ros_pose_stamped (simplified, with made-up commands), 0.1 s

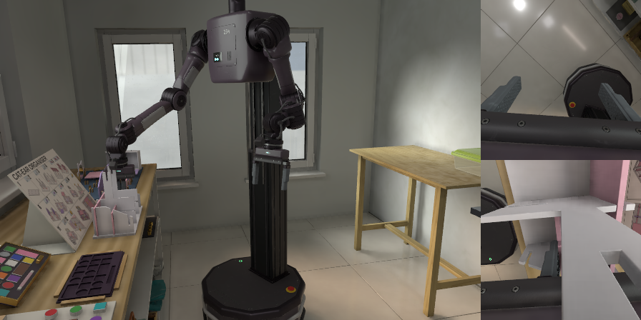R 558 -151 812, 0 0 -100, 86 -50 0, 4. L 245 371 902, 17 3 -99, 17 -99 0, 110. Base. Camera 1057 1187 1251, -63 -75 -22, -76 65 -3
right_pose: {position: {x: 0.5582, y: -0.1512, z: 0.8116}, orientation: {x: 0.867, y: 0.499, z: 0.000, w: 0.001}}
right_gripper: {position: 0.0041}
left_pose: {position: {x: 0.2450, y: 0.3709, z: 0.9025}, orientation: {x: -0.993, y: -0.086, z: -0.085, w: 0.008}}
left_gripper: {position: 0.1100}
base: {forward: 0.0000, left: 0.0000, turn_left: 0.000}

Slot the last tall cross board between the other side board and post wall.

right_pose: {position: {x: 0.5580, y: -0.1512, z: 0.8107}, orientation: {x: 0.866, y: 0.499, z: 0.000, w: 0.000}}
right_gripper: {position: 0.0261}
left_pose: {position: {x: 0.2451, y: 0.3710, z: 0.9023}, orientation: {x: -0.993, y: -0.086, z: -0.085, w: 0.008}}
base: {forward: 0.0000, left: 0.0002, turn_left: 0.000}
